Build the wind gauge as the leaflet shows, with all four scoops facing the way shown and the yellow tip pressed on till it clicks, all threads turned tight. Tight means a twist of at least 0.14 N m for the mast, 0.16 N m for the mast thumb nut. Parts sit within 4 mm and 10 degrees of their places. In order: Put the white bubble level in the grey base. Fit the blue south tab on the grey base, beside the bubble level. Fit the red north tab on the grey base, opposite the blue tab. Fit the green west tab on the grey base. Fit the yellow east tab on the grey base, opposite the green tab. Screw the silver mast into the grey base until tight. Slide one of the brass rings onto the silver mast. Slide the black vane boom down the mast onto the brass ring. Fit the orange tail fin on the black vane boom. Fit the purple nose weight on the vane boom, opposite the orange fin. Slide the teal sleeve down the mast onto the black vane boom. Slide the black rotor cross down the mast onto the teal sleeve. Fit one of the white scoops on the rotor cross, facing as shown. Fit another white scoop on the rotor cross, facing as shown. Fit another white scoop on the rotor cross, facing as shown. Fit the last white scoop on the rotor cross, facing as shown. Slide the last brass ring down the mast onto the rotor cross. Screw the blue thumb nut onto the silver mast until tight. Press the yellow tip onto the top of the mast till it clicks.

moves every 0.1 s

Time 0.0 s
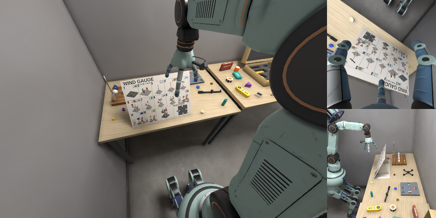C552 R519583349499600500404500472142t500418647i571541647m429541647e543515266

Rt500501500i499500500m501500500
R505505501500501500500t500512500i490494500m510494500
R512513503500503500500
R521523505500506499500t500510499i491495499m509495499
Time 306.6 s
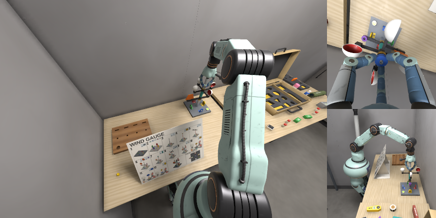C552 R575632404500600502400501498026t500479646i518510646m482510646e560549320

R500500500500557501500
R500501499500558500500
R499500499500557500500
R499500500501557501500
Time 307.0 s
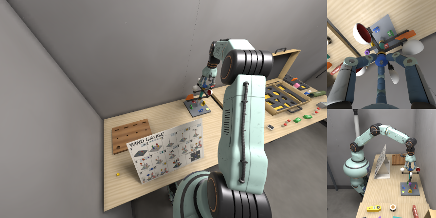C552 R575632404501600501433500574026t500479646i518510646m482510646e559549320

R500501500501558501500
R500500499501558501500
R499500500500557500500
R499501500500557500500t500512495m515492493
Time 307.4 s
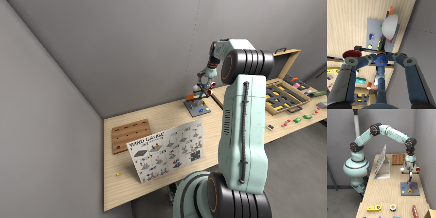C552 R575632404500600502503498600026t500479646i518510646m482510646e559549320

R499501500501558501500
R499500499501558501500
R500500500501557500500
R500501500500557500500
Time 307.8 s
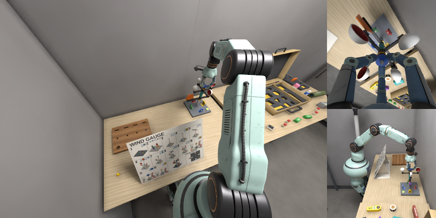C552 R575632404501600501584499554026t500480646i519510647m482511646e559549320

R500500500501558501500
R500500500501557501500
R500501500501558500500
R500501500500558500500
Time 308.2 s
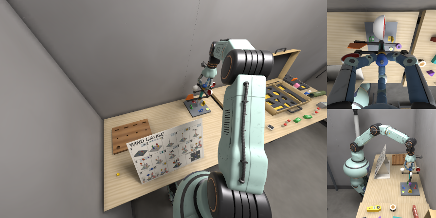C552 R575632404501600501595500469026t500480646i519510647m483511646e559549320

R500500500500557501500i485492492m513490493
R500501500501557501500
R500501500501556500500
R500500500500549500500i485493493
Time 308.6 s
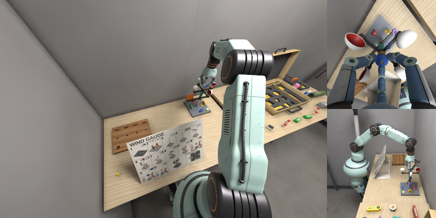C552 R575632404501600501540501408026t500480646i519510646m483510646e560549321

R500500500500539500500
R500500499500522500500
Rt500508497i490495496m509493496
Rt500509496i489495495
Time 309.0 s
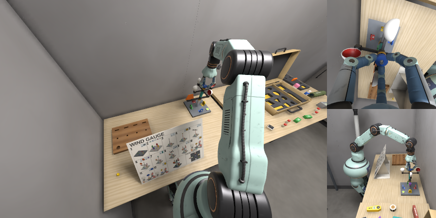C552 R575632404501600501503501400026t500479646i519510646m482510646e560550320

Rt500510495i488494494m511492494
Rt500509497i490495496m509494496
R500501500500497500500t500503499i497498499m503498499
R500501500500492500500t500499500i501501500m499501500
R500501500500479500500t500497500i503502500m497502500
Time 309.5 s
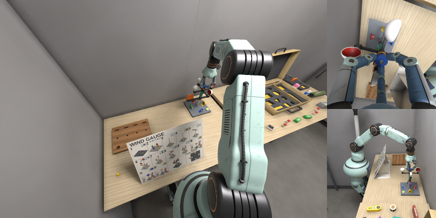C552 R575632404501600501509501400028t500478647i519511647m481510647e560550321

R500501500500465500500t500496500i504502500m497503500
R500500500500454500500i503501500
R500499500500446499500t500499500m498502500
R500500500499443499500
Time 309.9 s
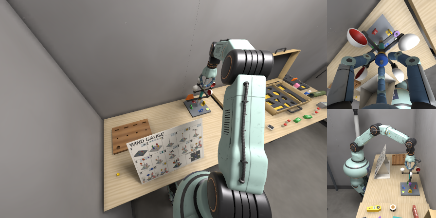C552 R575632404501600502568501427036t500474647i523512647m478513647e560549320

R500500500499443500500i500501500
R500500500499443500500t500499500
R500500500500443499500
R500500500500443500500
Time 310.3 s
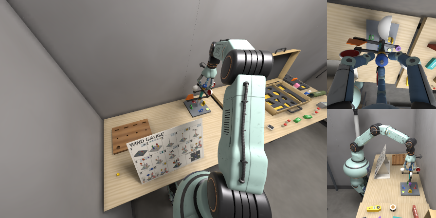C552 R575632404501600501600499504037t500474647i523513647m477513647e559549320

R500500500499442500500
R500500500499442499500
R500500500500442499500
R500500500500442500500
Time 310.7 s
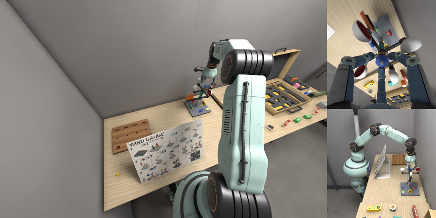C552 R575632404501600502561498579037t500473647i523513647m477513647e559549320

R500500500499443500500
R500500500499443499500
R500500500499442499500
R500500500499443499500
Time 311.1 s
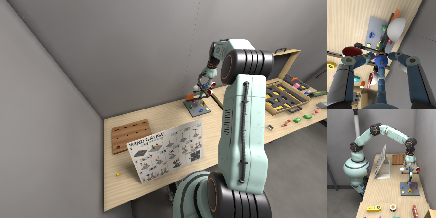C552 R575632404501600501489499599037t500473647i523513647m477513647e559549320

R500500500500443500500
R500500500500443500500
R500500500499442499500
R500500500499442499500
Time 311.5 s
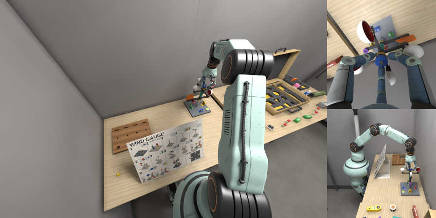C552 R575632404500600501412500547037t500473647i523513647m477513647e560549320

R500500501499442499500
R500500500500443500500
R500500500500443500500
R500500500499442499500
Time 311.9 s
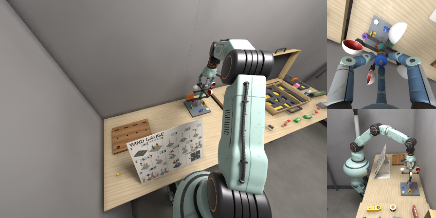C552 R575632404500600502407501462037t500473647i523513647m477513647e560549320

R500500500499444499500
R500500500500451500500
R500500500500461500500
R500500500500477500500
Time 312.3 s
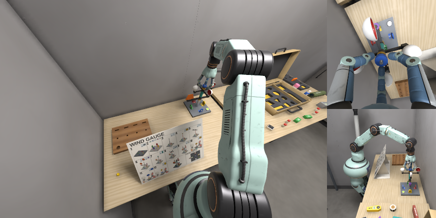C552 R575632404500600501451501413037t500473647i523513647m477513647e560550321

hold
hold
hold
R500500500500503500500t500505500i496497500m504497500
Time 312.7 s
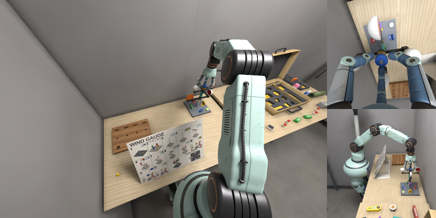C552 R575632404500600501462501407037t500473647i523513647m477513647e560550321

R500500500500509500500
R500500500500522500500t500505500i496497500m504497500
R500500500500535500500t500501500i495498500m505498500
R500500499500546500500t500501499i498500499m501499499
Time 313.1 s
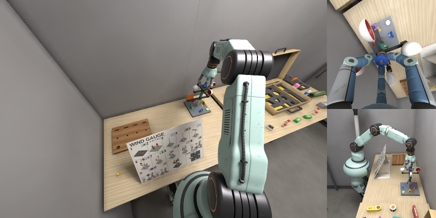C552 R575632404500600501435501424029t500477647i520510647m481511647e560550321

R500501499501554500500t500506498i493497497m506496497
R500501500501557500500t500511496i488494494m512493494
R500500500500558501500t500513495i485493493m516491492
R500500500500557501500i485493493
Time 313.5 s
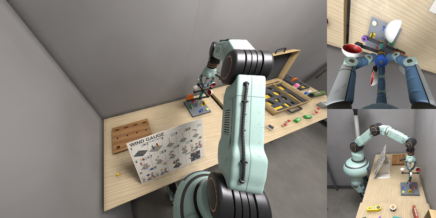C552 R575632404501600501401501486026t500479646i518510646m482511646e560549320

R500500500501558501500
R499500500501558500500m515490492
R499500500500557500500
R500500500500558501500
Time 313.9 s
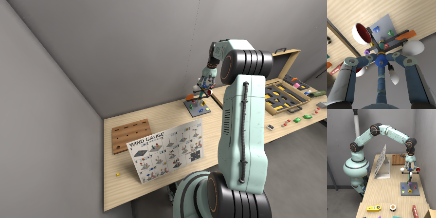C552 R575632404501600501425500567026t500479646i518510646m482511646e559550321

R500500499501558501500
R500500499501558501500
R499500500501557501500
R500500500500558500500
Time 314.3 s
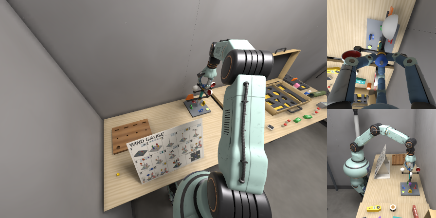C552 R575632404500600502513498599026t500479646i518510646m482511646e560549320

R500500500500558500500
R499500500501557501500
R500500499501557501500
R500500499501557500500
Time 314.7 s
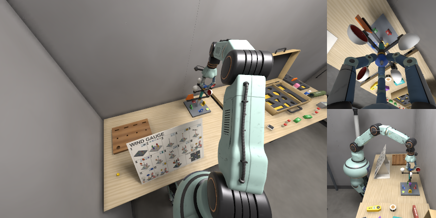C552 R575632404500600501585499553026t500479646i518510646m482511646e560550321

R499500500501557500500
R499500500501558501500
R500500500500558501500
R500500500500557500500
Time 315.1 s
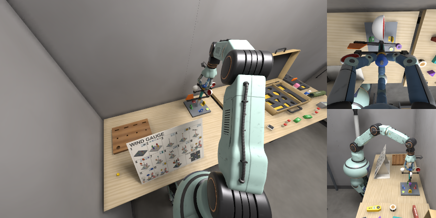C552 R575632404500600501595500469026t500479646i518510646m482511646e560550321

R500500499501557500500
R499500499501558500500
R500500500501556501500
R500500500500550501500
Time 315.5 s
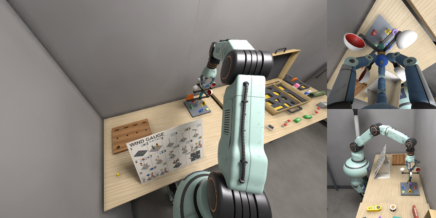C552 R575632404500600501539501408026t500479646i519510646m482511646e560549320

R500500499500540500500
R499500500500522500500
hold
R500500500500501500500
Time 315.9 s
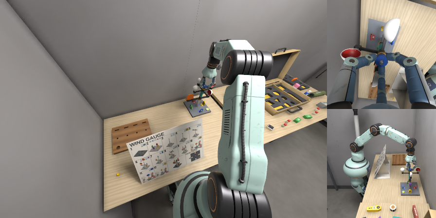C552 R575632404500600501502501400026t500479646i519510646m482510646e560550321

Rm514489492
Rt500509496i488495494m510492494
R500500500500497500500t500503499i496498499m504497499
R500500500500491500500t500499500i501500500m499501500
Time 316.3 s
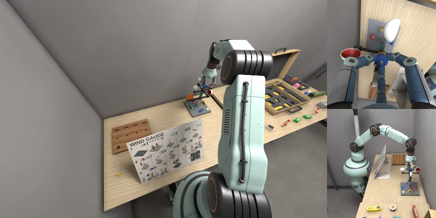C552 R575632404500600501504501400027t500479646i519510646m482510646e560550321

R500500500500479500500t500497500i503501500m498502500
R500500500500466500500t500496500i504502500m497503500
R500500500500454499500
R500500500499446499500m498501500
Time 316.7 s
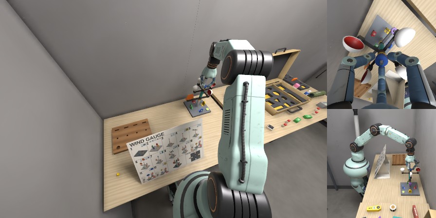C552 R575632404501600502550501413035t500474647i522512647m479513647e560549320

R500500500499443499500
R500500500500443500500m499500500
R500500500500442500500
R500500500499443499500
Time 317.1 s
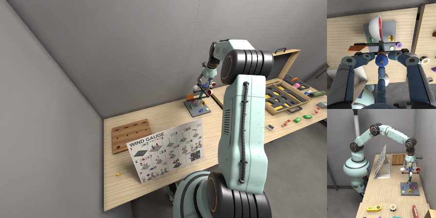C552 R575632404501600502598500482036t500474647i523513647m478513647e560549320

R500500500499442499500
R500500500499442500500i500501500
R500500500499442500500
R500500500499442500500
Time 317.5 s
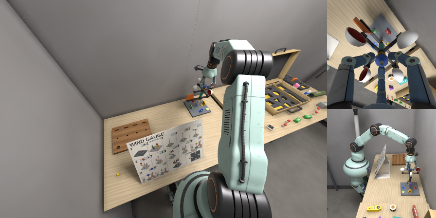C552 R575632404501600501577499564036t500474647i523513647m478513647e560550321

R500500500500443500500
R500500500500443499500
R500500500499443499500
R500500500499442499500
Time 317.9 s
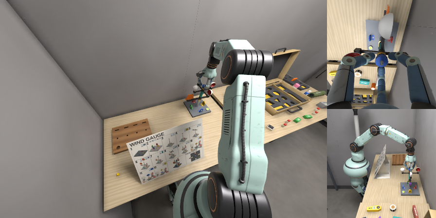C552 R575632404501600501501499600036t500474647i523513647m478513647e560550321

R500500500499443500500
R500500500499443500500
R500500500500442500500
R500500500500442499500
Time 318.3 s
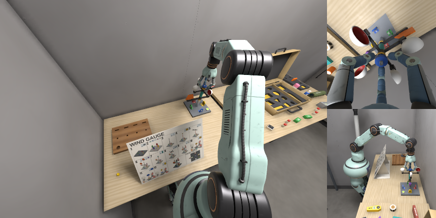C552 R575632404500600501424499565036t500474647i523513647m478513647e560550321

R500500500500442499500
R500500500499442499500
R500500500499443499500
R500500500499443500500
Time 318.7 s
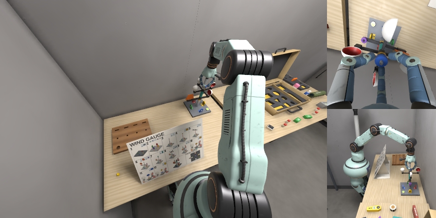C552 R575632404501600501400501494036t500474647i523513647m478513647e560550321

R500500500499443500500
R500500500500444499500
R500500500500451499500
R500500500500461500500
